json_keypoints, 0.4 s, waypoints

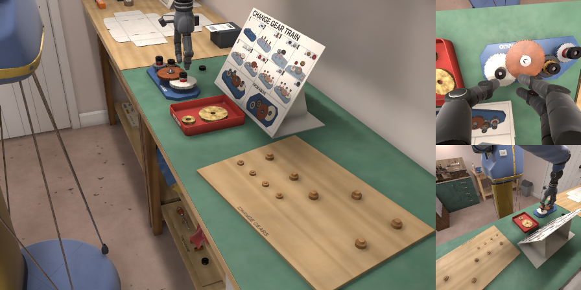R 607 166 970, -1 1 -100, 2 100 1, 35, tips 0 -29 177, 15 28 178, -15 28 178. Base. Camera 317 -1288 1571, 23 81 -54, 96 -27 1
{"arm": {"points": [607.6, 165.5, 1090.1, 606.5, 139.1, 969.9, 607.4, 193.7, 970.3], "thumb": [0.0, -29.2, 176.7], "index": [15.2, 28.3, 178.2], "middle": [-15.2, 27.5, 178.2]}, "base": [0.0, 0.0, 0.000]}

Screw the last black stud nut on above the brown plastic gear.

{"arm": {"points": [646.5, 228.4, 1090.9, 663.0, 208.5, 970.6, 628.7, 250.6, 971.2], "thumb": [0.0, -29.1, 176.7], "index": [15.2, 28.2, 178.3], "middle": [-15.2, 28.2, 178.1]}, "base": [0.0, -0.1, -0.001]}
